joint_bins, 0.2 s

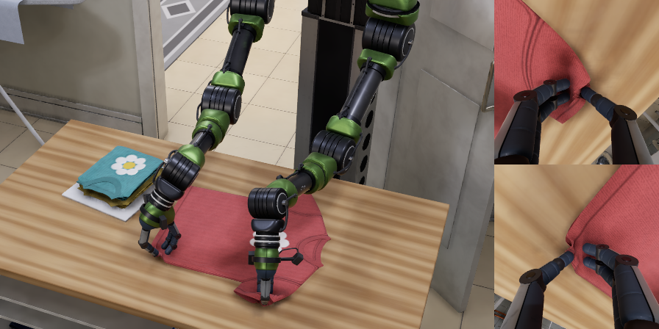R joints -16 58 40 -29 -70 -132, 801 -66 18, 0 0 -100, -87 48 0, 13, tips 0 -13 146, 12 17 146, -12 17 146. L joints -1 50 56 -20 -70 -149, 798 244 18, 1 0 -100, 87 49 0, 16, tips 0 16 146, 12 -18 146, -12 -17 146. Torso joints 476. Base. Camera 1895 840 1293, -70 -41 -58, -52 86 1

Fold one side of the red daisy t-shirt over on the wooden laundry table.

128 128 128 128 128 128 6 128 131 127 128 126 128 128 126 128 128 128 128 128 128 128 16 128 126 128 128 129 128 128 130 128 128 128 128 128
